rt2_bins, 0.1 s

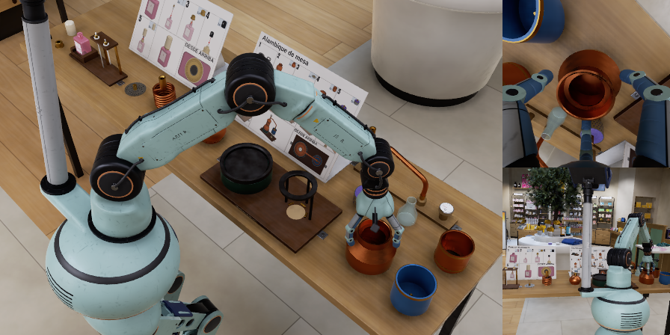R 387 -451 105, 1 -14 -99, -11 98 -14, 110, tips 0 -63 146, 55 32 147, -55 32 147. Base. Camera -460 -861 1307, 48 48 -73, 71 -71 0

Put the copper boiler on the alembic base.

0 128 128 128 128 128 128 57 128 128 128 128 128 128 128 128 128 128 128 128
